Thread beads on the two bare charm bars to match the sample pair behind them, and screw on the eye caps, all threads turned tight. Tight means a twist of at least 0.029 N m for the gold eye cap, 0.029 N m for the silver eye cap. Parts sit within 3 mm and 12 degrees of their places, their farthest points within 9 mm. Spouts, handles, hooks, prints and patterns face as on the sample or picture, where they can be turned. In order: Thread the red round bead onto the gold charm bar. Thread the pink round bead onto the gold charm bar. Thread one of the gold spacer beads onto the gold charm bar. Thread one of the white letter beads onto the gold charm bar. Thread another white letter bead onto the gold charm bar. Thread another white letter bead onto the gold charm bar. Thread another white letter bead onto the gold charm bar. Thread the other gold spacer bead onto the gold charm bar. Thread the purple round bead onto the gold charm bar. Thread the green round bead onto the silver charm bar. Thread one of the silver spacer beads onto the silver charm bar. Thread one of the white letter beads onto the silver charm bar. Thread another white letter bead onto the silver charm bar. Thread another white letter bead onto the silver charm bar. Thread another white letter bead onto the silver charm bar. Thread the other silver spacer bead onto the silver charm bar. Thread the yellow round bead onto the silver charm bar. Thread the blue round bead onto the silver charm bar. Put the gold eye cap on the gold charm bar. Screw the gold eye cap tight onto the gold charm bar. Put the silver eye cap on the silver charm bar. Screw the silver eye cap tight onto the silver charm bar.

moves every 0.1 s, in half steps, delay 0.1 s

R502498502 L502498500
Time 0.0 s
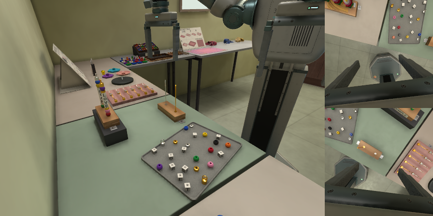C529 R499540436500600500419500559128e507442515 L583540355500600500419500559128e656492315

B501495494
B503484480
L498498504 B506470463
R493504507 B507458449
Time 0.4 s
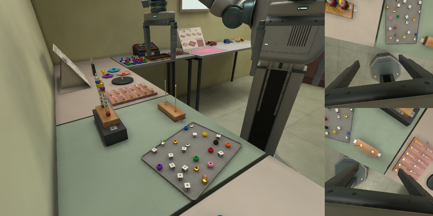C529 R490540450499600501424499565128e504442526 L568540363499600501424499565128e641492318

B508451442
L497498508 B508452442
B507460451
B504473466
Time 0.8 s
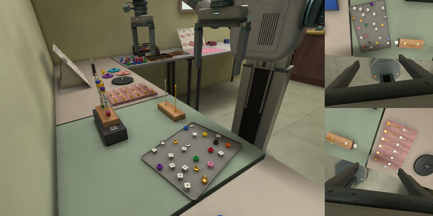C529 R471542485501600499434501576128e498443560 L535540388501600499434501575128e599492332

B502488484
hold
hold
hold
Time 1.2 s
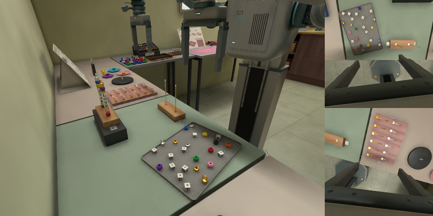C529 R472540489500600500436500577128e498442564 L533540390500600500436500577128e593492334

hold
hold
hold
hold
